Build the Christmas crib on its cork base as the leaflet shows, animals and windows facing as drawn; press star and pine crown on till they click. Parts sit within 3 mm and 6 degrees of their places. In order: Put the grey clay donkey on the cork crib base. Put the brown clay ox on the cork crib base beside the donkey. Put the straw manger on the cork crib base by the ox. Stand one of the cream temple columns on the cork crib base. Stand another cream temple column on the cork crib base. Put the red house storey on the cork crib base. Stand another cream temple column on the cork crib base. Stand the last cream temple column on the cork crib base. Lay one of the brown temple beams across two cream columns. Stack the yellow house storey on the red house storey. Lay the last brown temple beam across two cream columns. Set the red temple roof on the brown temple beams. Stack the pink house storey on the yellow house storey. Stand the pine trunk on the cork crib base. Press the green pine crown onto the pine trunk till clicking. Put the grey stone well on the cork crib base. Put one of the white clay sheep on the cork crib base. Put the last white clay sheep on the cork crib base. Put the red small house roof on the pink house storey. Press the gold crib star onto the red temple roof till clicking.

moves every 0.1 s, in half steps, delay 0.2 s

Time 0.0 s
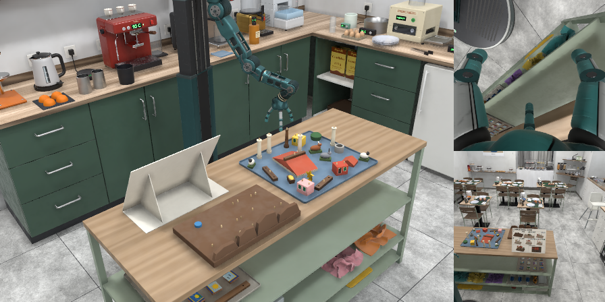C529 R564780837500600500586500449148t500416653i573542653m427542653e524697853

hold
R500502508502494498500
R503506522506484496500
R511506538512470494500
R519500547516460490500
R532492553516452484500
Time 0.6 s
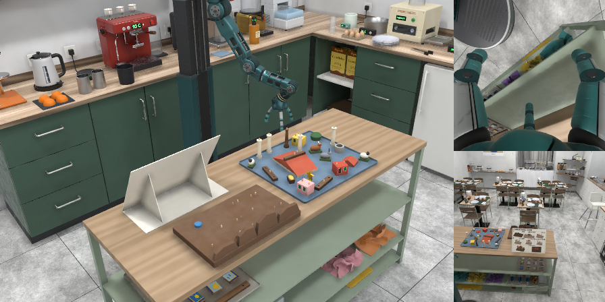C529 R565781840502600503589500455148t500416653i573542653m427542653e524697854

R542486555515448482500
R554474554515446480500
R562464552515446478500
R568456550513446478500
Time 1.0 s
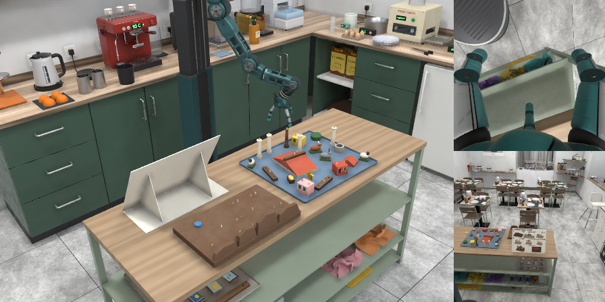C529 R572779851510598516599492489148t500416653i573542653m427542653e525697858

R570450550513446478500
R572442552511446476500
R570436552509448476500
R568432554509448476500
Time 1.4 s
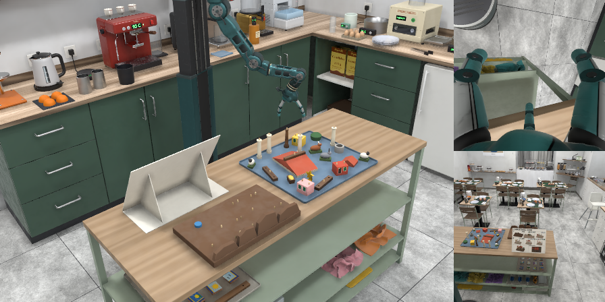C529 R586769862516594531593475526148t500416653i573542653m427542653e530695862

R566428552507448478500
R562426552505448478500
R560422554505450478500
R554422556503450478500
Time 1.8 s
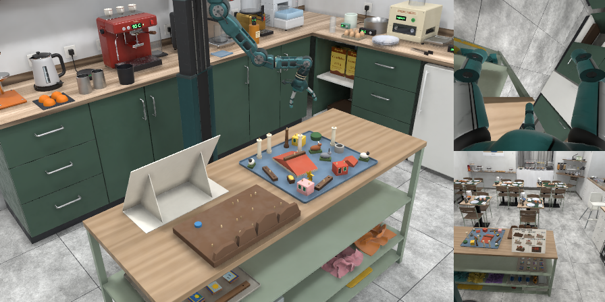C529 R601754874517589543572459556148t500416653i573542653m427542653e537690865

R550418557501448476500
R544416557501448476500
R540414559499446478500
R534414559497446478500
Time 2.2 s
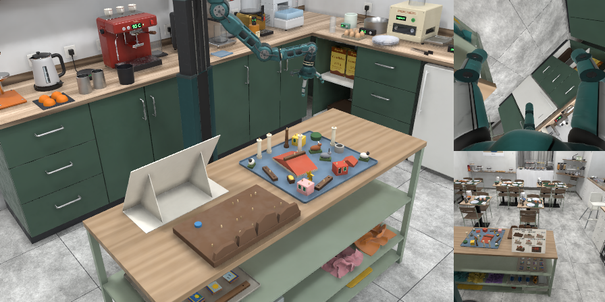C529 R612738886514585550539449577148t500416653i573542653m427542653e544685870

R528416559495446478500
R520422555495450480500
R513432550496454484500
R507446540496462486500
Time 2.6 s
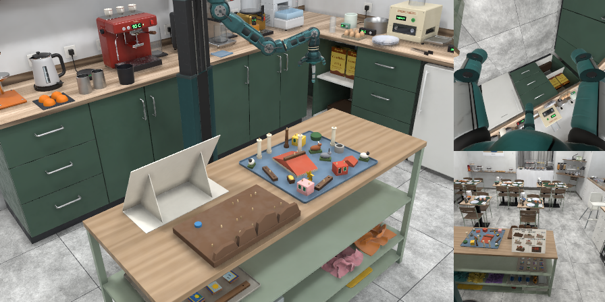C529 R618720898507585552498448585148t500416653i573542653m427542653e550678877

R505458530496470488500
R503474518496480492500
hold
hold
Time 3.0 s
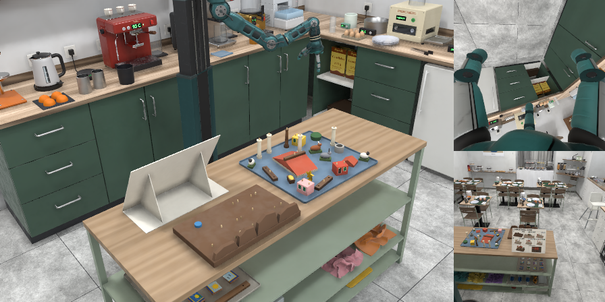C529 R620709906501587550471452583148t500416653i573542653m427542653e552674882

hold
hold
B500500497
B501500491
B502500484
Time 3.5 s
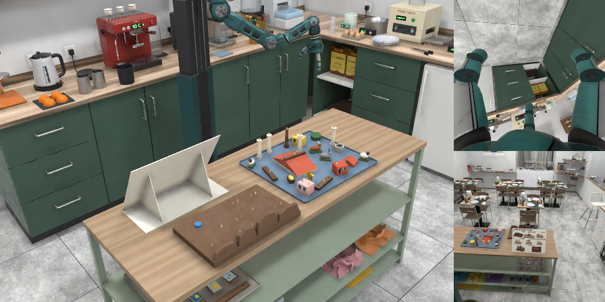C529 R620709906501587550469453583148t500416653i573542653m427542653e553674882

B503500478
B504500472
R500500498 B505500466
R500500498 B505500460
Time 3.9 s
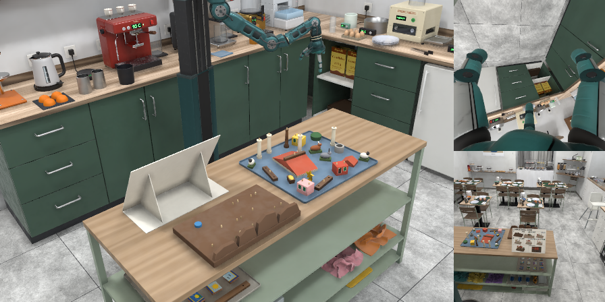C529 R622709898504587549474453584148t500416653i573542653m427542653e553674879

B505500454
B506500449
B507500445
R500500498 B508500440
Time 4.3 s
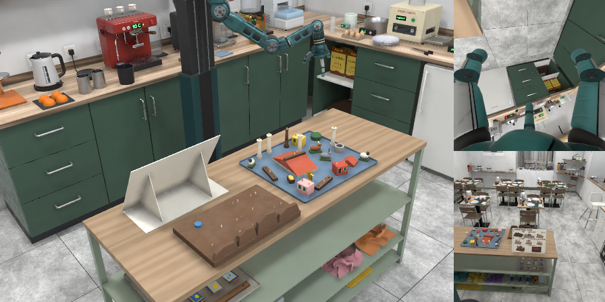C529 R624709878509587549484453587148t500416653i573542653m427542653e554674868

B509499435
B509499431
B509499427
R498498498 B510499424
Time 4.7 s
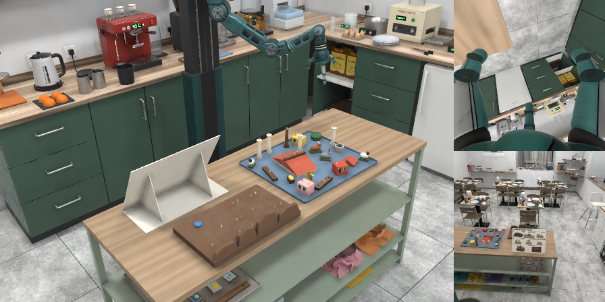C529 R624709848518587546500453588148t500416653i573542653m427542653e553674851

B511499421
B511499419
B510499416
B511499414
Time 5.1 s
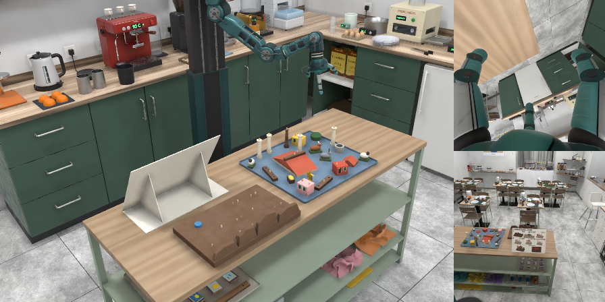C529 R615709811528587541519453586148t500416653i573542653m427542653e547674830

B511499412
B512499411
B511499411
B511499411
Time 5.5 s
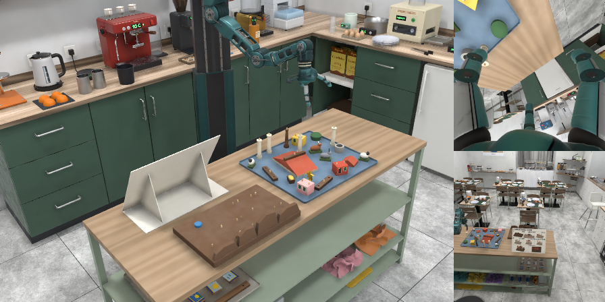C529 R596709773537587533540453578148t500416653i573542653m427542653e536674809

B511499411
B512499412
B512499413
B511499415
